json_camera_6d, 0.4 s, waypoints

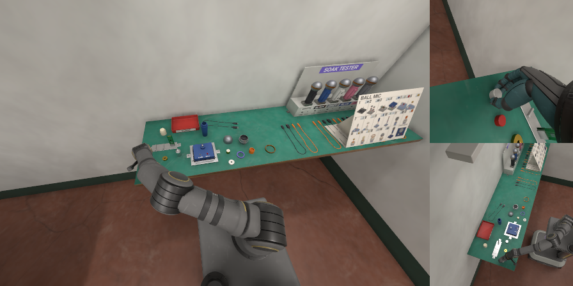R -378 98 788, 0 63 78, -64 -60 48, 16, tips 13 23 104, 20 53 105, 5 51 105. Base. Camera 1469, 0 -63 -78
{"arm": {"position": [-0.378, 0.098, 0.788], "rotation": [-0.769, 0.499, -0.400, -0.640, -0.600, 0.481], "gripper": 0.016, "thumb": [0.013, 0.023, 0.104], "index": [0.020, 0.053, 0.105], "middle": [0.005, 0.051, 0.105]}, "base": [0.000, 0.000, 0.000]}

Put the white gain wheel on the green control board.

{"arm": {"position": [-0.378, 0.083, 0.770], "rotation": [-0.769, 0.499, -0.400, -0.640, -0.600, 0.481], "gripper": 0.002, "thumb": [0.013, 0.029, 0.103], "index": [0.020, 0.051, 0.105], "middle": [0.005, 0.048, 0.104]}, "base": [0.000, 0.000, 0.000]}
